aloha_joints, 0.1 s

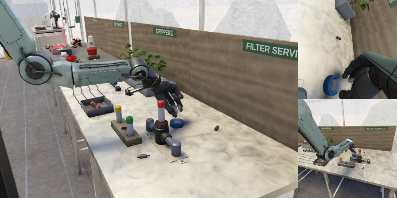R joints -32 15 74 20 -45 -73, 607 368 66, 52 -4 -85, 8 100 0, 29, tips 19 31 148, 31 79 150, 8 80 149, -13 49 77. Torso joints 832. Base. Camera 811 -627 500, -29 89 -35, 96 29 -5
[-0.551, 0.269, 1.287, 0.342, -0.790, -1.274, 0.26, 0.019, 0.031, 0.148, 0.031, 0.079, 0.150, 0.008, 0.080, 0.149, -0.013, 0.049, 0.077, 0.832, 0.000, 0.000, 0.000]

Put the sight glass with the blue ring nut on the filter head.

[-0.551, 0.269, 1.289, 0.341, -0.791, -1.273, 0.12, 0.021, 0.047, 0.144, 0.029, 0.070, 0.148, 0.007, 0.072, 0.147, -0.014, 0.049, 0.074, 0.832, 0.000, 0.000, 0.000]
